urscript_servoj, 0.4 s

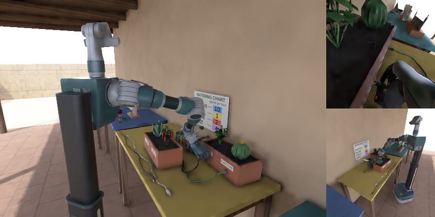R joints 68 50 -111 72 -120 83 2, 483 -456 29, 25 -25 -94, -73 -68 -1, 1, tips 18 35 106, 19 57 107, 6 45 63, -10 43 55, -22 42 51. Torso joints 863. Base. Camera -608 -580 626, 91 35 -23, 36 -93 -1
servoj([1.1863, 0.8671, -1.9455, 1.2542, -2.0859, 1.4486, 0.0316])
rq_move(252)
set_thumb([0.018, 0.035, 0.106])
set_index([0.019, 0.057, 0.107])
set_middle([0.006, 0.045, 0.063])
set_ring([-0.010, 0.043, 0.055])
set_little([-0.022, 0.042, 0.051])
set_torso([0.863])
set_base([0.000, 0.000, 0.0000])

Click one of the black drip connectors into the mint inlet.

servoj([1.1852, 0.8625, -1.9375, 1.2257, -2.0728, 1.4474, 0.0252])
rq_move(255)
set_thumb([0.022, 0.050, 0.099])
set_index([0.022, 0.042, 0.096])
set_little([-0.021, 0.042, 0.051])
set_base([0.000, 0.000, -0.0003])
